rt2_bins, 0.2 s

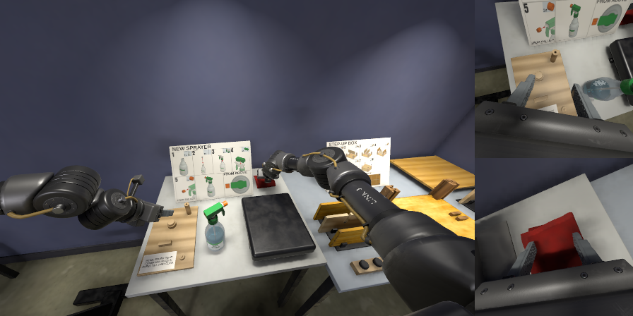R 780 -341 861, 58 -15 -80, -26 -96 0, 66. L 539 166 1026, 51 -30 -81, -50 -87 0, 66. Base. Camera 136 -20 1509, 79 -18 -59, -23 -97 0

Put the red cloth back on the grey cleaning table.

0 124 128 149 128 128 128 102 128 128 128 128 128 128 101 128 128 128
